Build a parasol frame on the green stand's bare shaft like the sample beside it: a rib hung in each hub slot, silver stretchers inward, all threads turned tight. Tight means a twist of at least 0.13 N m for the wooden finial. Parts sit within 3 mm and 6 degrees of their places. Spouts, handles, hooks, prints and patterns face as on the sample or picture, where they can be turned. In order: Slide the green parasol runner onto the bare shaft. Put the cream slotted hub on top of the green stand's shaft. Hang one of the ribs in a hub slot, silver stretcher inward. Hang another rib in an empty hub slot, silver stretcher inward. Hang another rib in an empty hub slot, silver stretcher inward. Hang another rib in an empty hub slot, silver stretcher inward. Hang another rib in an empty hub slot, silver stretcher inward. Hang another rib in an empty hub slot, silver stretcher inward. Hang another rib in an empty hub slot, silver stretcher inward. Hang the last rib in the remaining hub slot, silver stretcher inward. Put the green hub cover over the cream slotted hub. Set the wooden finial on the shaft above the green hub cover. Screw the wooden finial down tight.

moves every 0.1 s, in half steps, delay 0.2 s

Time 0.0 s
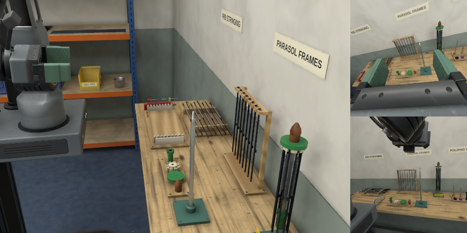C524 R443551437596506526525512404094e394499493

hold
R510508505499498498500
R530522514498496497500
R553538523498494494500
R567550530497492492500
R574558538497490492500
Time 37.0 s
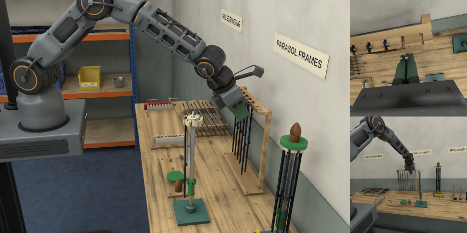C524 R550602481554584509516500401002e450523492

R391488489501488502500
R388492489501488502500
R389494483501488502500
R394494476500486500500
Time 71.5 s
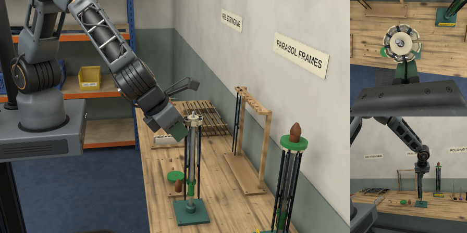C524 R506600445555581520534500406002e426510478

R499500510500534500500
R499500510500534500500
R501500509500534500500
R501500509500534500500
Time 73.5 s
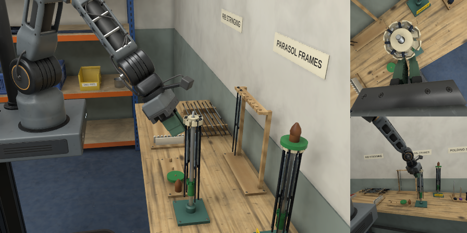C524 R504600451556582484472500404008e420504489

R519502574500488500500
R532504586500486500500
R547506588500486500500
R559506584500484500500
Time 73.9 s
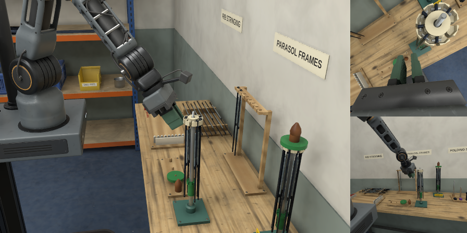C524 R505600464557581488479500402014e418503493

R564508580500484500500
R565506579502486499500
R565506579502486499500
R565506579500484500500
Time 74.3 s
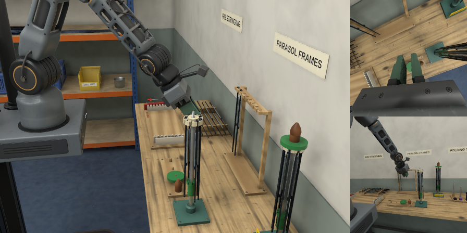C524 R518602483558581494490500400014e425505497

R567506578500484500500
R567508578499486498500
R566508576499486498500
R567506574502486499500
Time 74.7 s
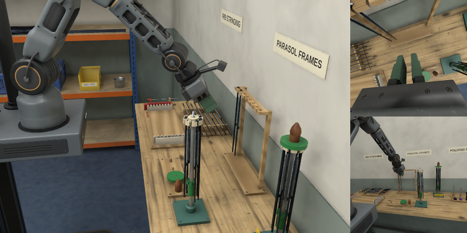C524 R532604500558581501502500400014e435510501

R565504553502488499500
R560502530500490500500
R546500513500494500500
R532500505
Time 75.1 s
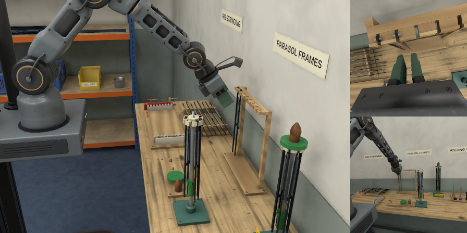C524 R546605514558581507512500401014e445517506

R516500502
hold
hold
R500500500500500500486
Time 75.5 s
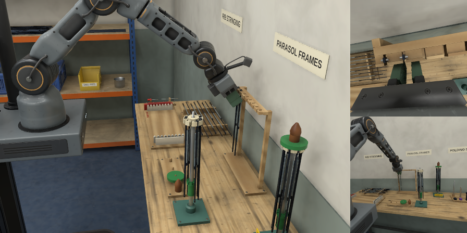C524 R552605516558581508513500401014e450522507

hold
hold
hold
hold
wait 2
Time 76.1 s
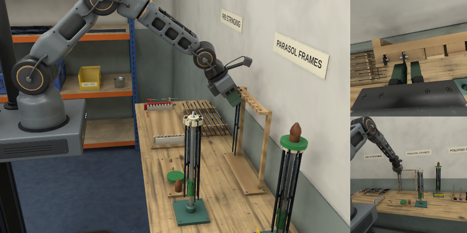C524 R552605516558581508513500401007e450522507

hold
R500496500
R497494499
R487492499
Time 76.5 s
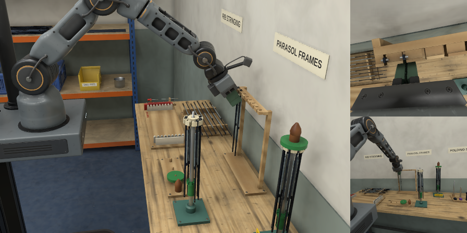C524 R552605516558581508513500401002e450522507

R475492495500498500500
R459484491500496500500
R444478484500494500500
R433480462500492500500
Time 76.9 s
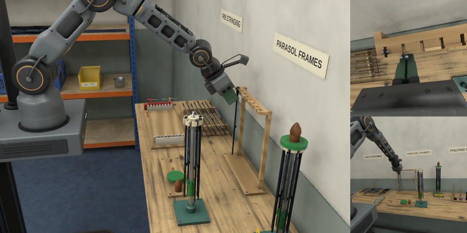C524 R549604515558581508514500401002e448519507

R428488440501492502500
R426494426501490502500
R429496422500490500500
R428496422500490500500
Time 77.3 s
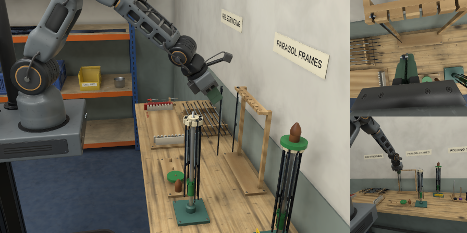C524 R533599505557581512520500402002e437511503

R428498422501490502500
R428498422501490502500
R428498422500490500500
R428496422500490500500
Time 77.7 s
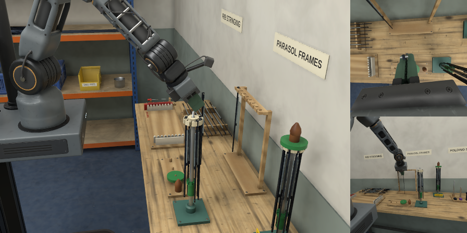C524 R517599487556581516527500404002e426506497

R429496420500490500500
R437498417501490502500
R450500411501490502500
R480502403499490503500
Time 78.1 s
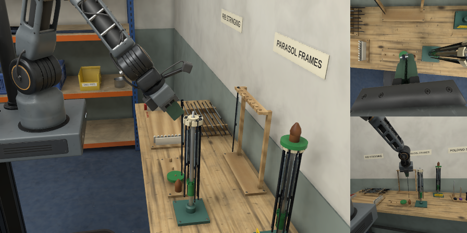C524 R502597470556580520535500406002e418503492

R511506403498490501500
R525508417500492500500
R525504436500494500500
R515500464
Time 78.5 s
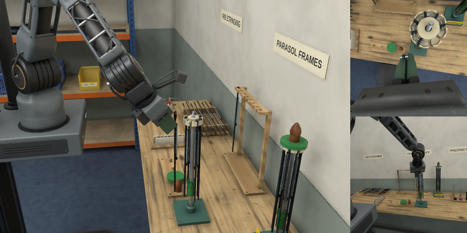C524 R499598451554581524541500409002e420506482

hold
hold
hold
R510502505
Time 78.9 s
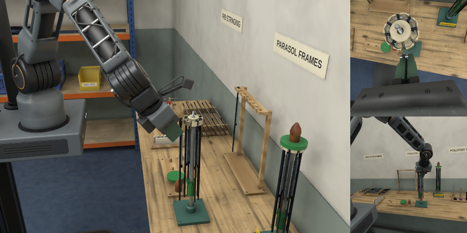C524 R503599443553581526544500410002e424510476

R520502509
R520500509
R513500506
R505504504
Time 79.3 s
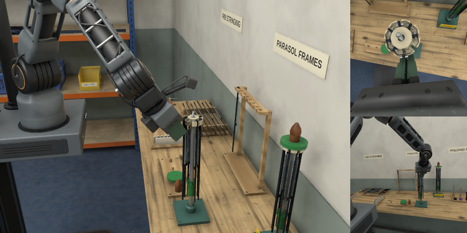C524 R505599444553581526544500410002e425511477

R501508502500502500500
R498508504500514500500
R497504507500528500500
R497500509500534500500
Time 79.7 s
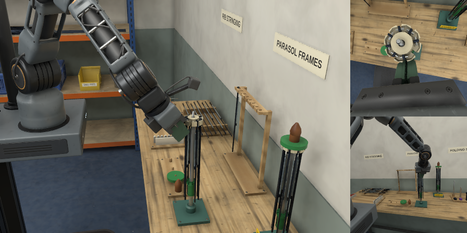C524 R506600445553581525542500409002e426511477

R498500511500534500500
R499500510500534500500
R499500510500534500500
R499500510498534501500
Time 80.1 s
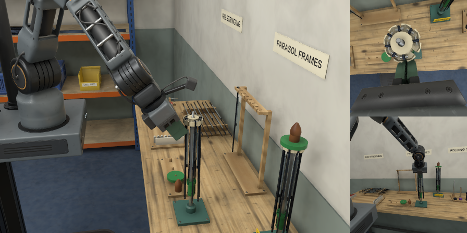C524 R506600446558581511517500401002e424508481

R499500510500534500500
R501500509500534500500
R501500509501534502500
R502502506501526502500
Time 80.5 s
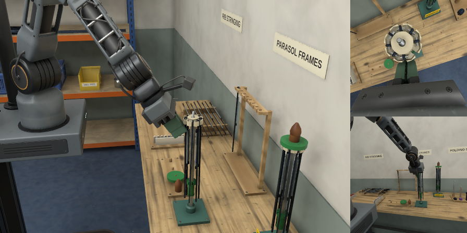C524 R505600449559581495490501400002e421506486

R502502503500516500510
R501500502500508500507
hold
hold
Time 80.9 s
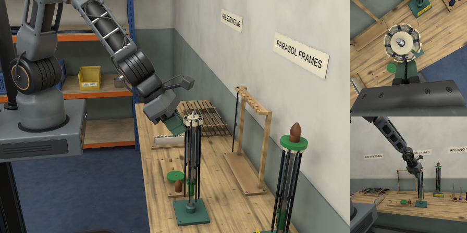C524 R506600450557581485473501404002e421505489

hold
hold
hold
hold
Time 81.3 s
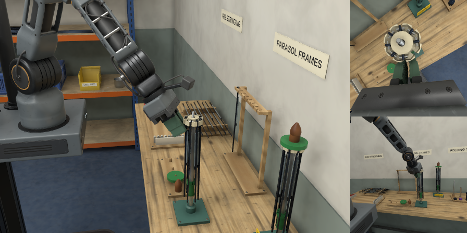C524 R506600450557581485473501404008e421505489

hold
hold
hold
hold
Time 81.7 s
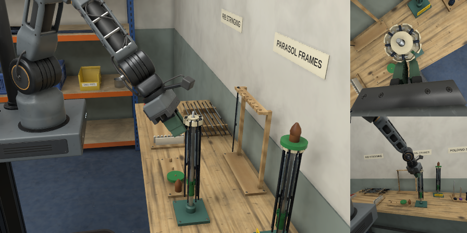C524 R506600450557581485473501404008e421505489

hold
hold
hold
R486500504
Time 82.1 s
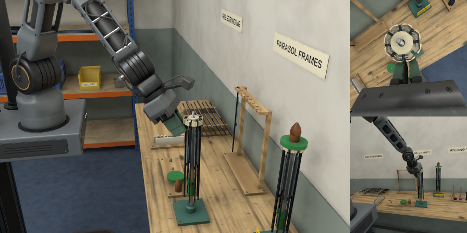C524 R506600450557581485473501404008e421505489

R474500512500498500506
R484500534500496500500
R502502558500492500500
R520502580499488498500
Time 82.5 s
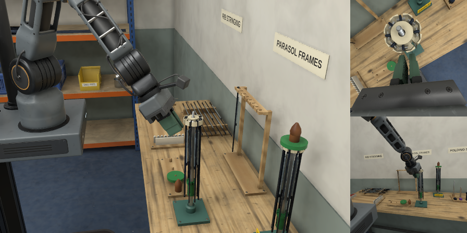C524 R502600452557581485474501403008e419504490

R532504591499484498500
R546504594500482500500
R557506589500484500500
R562508589501484497500
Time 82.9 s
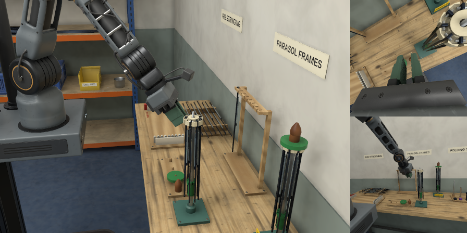C524 R507601470559581491484500401014e419503495

R563506586501484497500
R563506586500484500500
R565506586500484500500
R565506586501484497500
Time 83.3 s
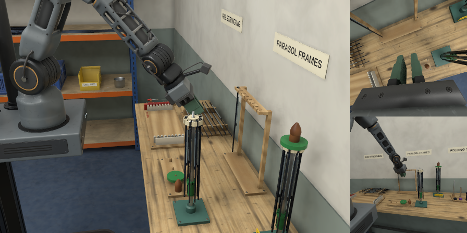C524 R521602490560580498496500400014e427506499

R564506587501484497500
R564506587499484498500
R565506582499484498500
R565504563502486499500
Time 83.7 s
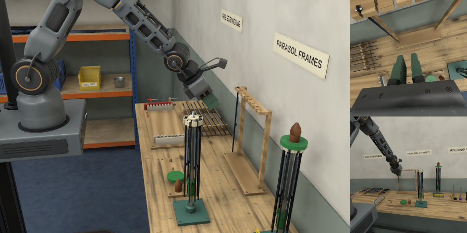C524 R535604509561579505508500400014e437511504

R561502539502488499500
R549500521
R534498509
R518498502500498500500
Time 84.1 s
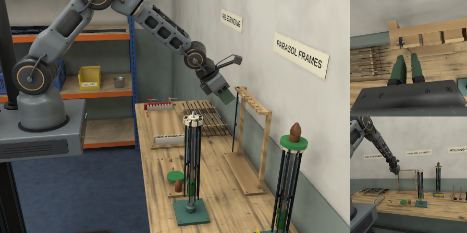C524 R548605522560579511518500402014e446518509

hold
hold
R499500498499500498486
hold
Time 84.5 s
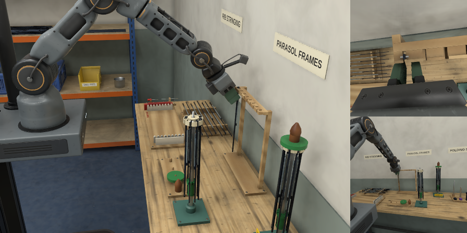C524 R551605522560579512519500402014e450521509

hold
hold
hold
hold
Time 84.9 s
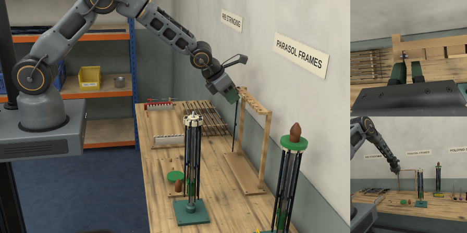C524 R551605522560579512519500402011e449521509

hold
hold
R500496500
R497494499
R487492499
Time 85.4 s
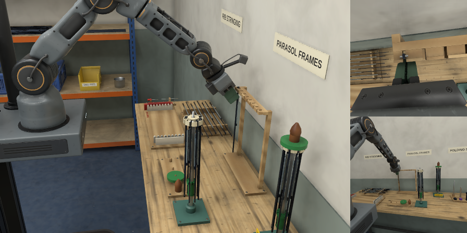C524 R551605522560579512519500402002e449521509

R475492497
R459484491500498500500
R443478482501496502500
R433480455503494501500
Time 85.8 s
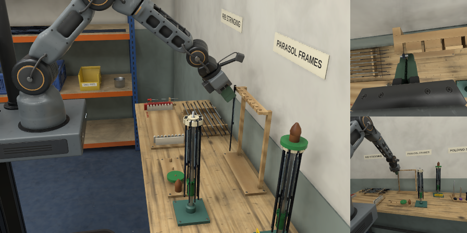C524 R547603522561579512519500402002e447519509

R429488431500490500500
R430494417500490500500
R430496414501492502500
R430496414501492502500
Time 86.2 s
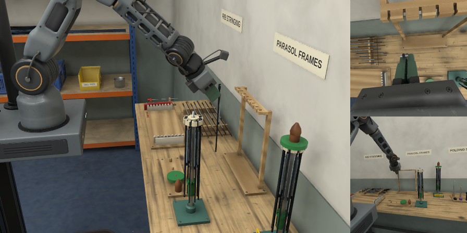C524 R533599510560579515525500403002e436510504

R430498414500490500500
R432498413500490500500
R432498413500492500500
R429498412499492503500
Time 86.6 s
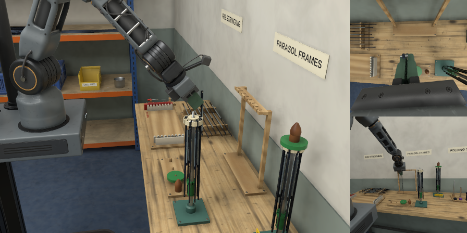C524 R517598491559579519531500405002e426505497

R431498411499492503500
R437498410500490500500
R448498405500490500500
R480502399499492503500
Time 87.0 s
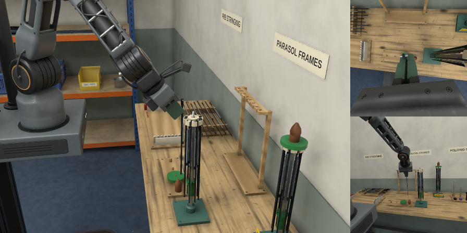C524 R502598471557579523537500407002e418503492

R509506396499492503500
R525508410500492500500
R527506431500494500500
R517502463
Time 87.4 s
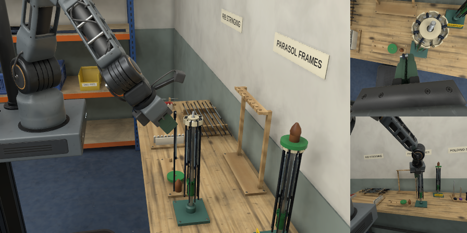C524 R499598452555579526543500410002e420506482

R507500488
hold
hold
R509502503
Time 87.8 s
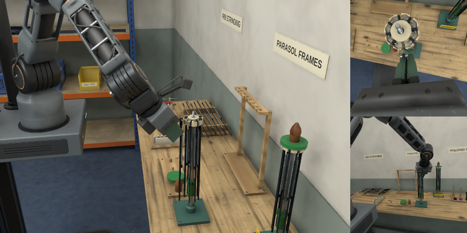C524 R503598443555579528545500411002e425510476

R518502510
R518502510
R513502506
R507504503
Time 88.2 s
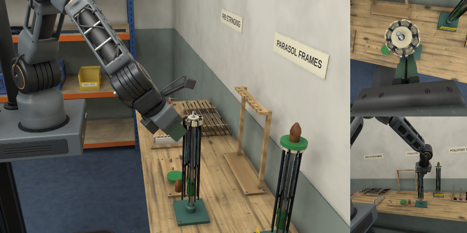C524 R505599444555579528545500411002e426511476

R501508502500502500500
R498506504500516500500
R498502508500528500500
R498500511500534500500
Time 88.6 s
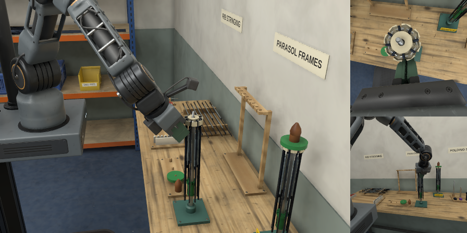C524 R507600444555579526543500410002e427511476

R499502510500534500500
R500502507500526500500
R499502506500516500500
hold
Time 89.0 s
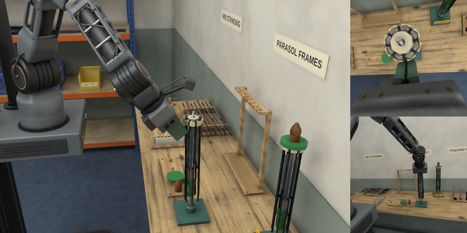C524 R506600446561579512519500402002e424508480

hold
hold
hold
hold
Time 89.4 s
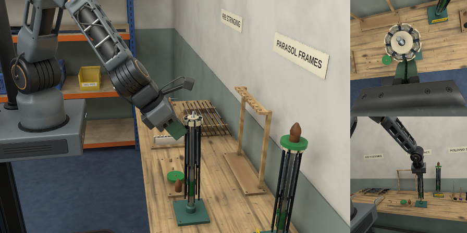C524 R506600447561579509515500401002e423507482

hold
hold
hold
R500500500500500500510
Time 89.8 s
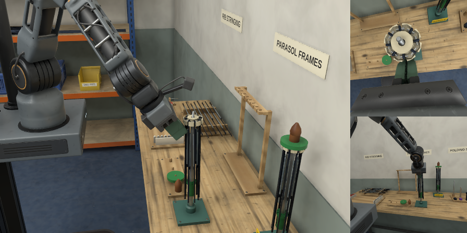C524 R506600447561579509515500401002e423507482

R500500500500500500507
hold
hold
hold
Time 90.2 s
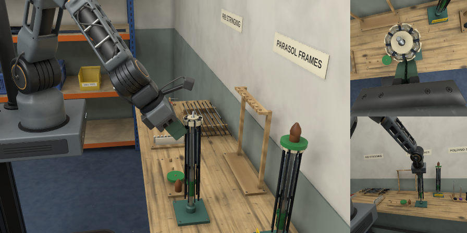C524 R506600447561578509515500401003e423507482

hold
hold
hold
hold
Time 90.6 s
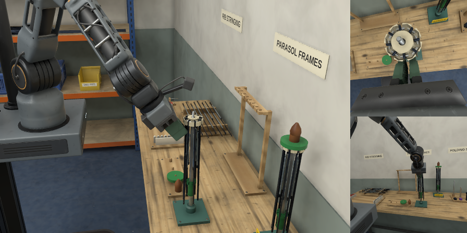C524 R506600447561579509515500401008e423507482

R489500498
R473500498
R457500514499492503500
R448502534498480504500
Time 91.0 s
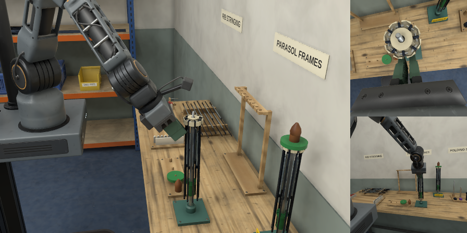C524 R504600446561579509515500401008e422507482

R455508560496472505500
R472516582497468507500
R490522599497464507500
R501526604497464507540
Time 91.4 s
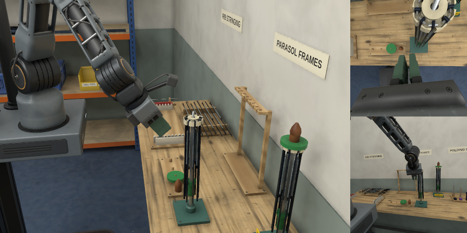C524 R494601456557581517530499405008e417504486

R507534596497464507540
R513544582496464505540
R522560560498464504540
R528574539499464506540
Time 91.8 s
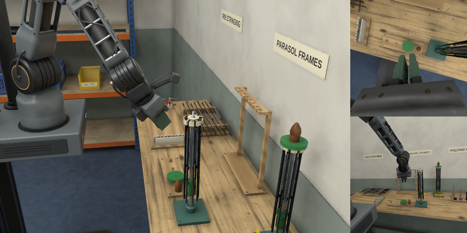C524 R494607476548584527552498415008e419504490

R531588518499468506540
R530598507498472504539
R523602502497480502500
R514602500498490501500
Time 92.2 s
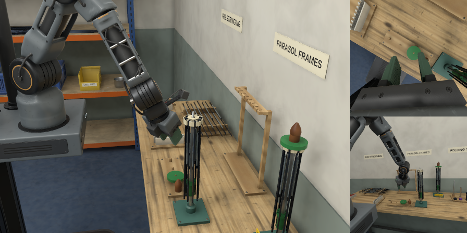C524 R500623485535586537573499432038e435512486

R508594502500496500500
R504576502
R500542500
R499512498
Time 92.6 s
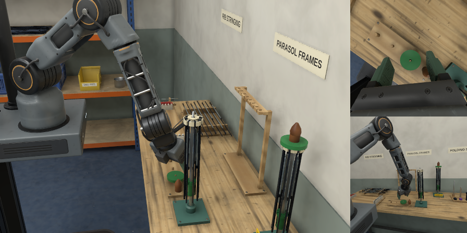C524 R503648486530587539580500440068e451528481

hold
hold
R502514503
R504530507
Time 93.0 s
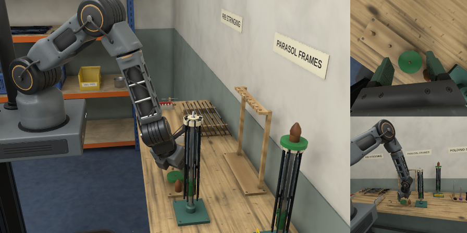C524 R503651486530587539580499440068e453531480

R503532505
R501528502
R500516500
hold
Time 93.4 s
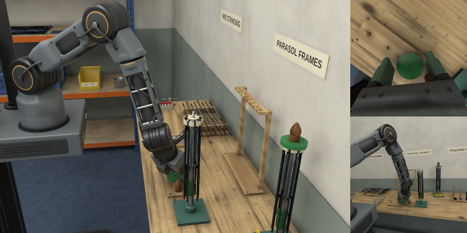C524 R504657487530587539580499440068e456535479

hold
R500500500500500500460
R500500500500500500460
R500500500500500500460
hold
R500500500500500500460
